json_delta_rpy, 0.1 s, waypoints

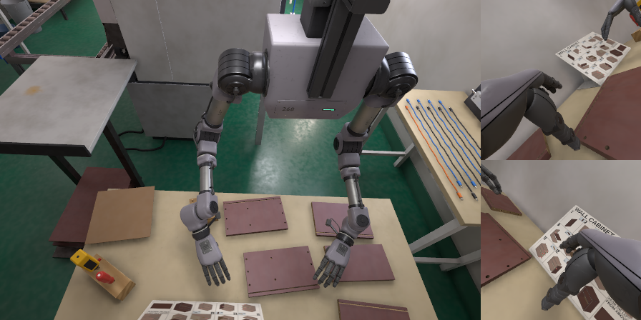R 406 -274 905, 27 20 -94, 86 39 33, 96, tips 15 -12 123, 26 105 124, 5 106 125, -16 106 122, -40 102 103. L 417 114 865, 47 -37 -80, -64 49 -60, 96, tips 15 12 123, 26 -105 124, 5 -106 125, -16 -106 122, -40 -102 103. Base. Camera 643 -232 1855, -61 3 -79, 1 100 3

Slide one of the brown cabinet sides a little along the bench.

{"right": {"position": {"x": 12.3, "y": 49.6, "z": -19.4}, "rotation": {"roll": 3.1, "pitch": -7.3, "yaw": 10.2}}, "left": {"position": {"x": -5.9, "y": -1.8, "z": -5.6}, "rotation": {"roll": -0.3, "pitch": -1.4, "yaw": -1.0}, "index": {"index_x": 0.0, "index_y": 0.1, "index_z": 0.0}, "middle": {"middle_x": 0.0, "middle_y": 0.1, "middle_z": 0.0}}, "base": {"forward": 0.5, "left": 0.0, "turn_left": 0.0}}
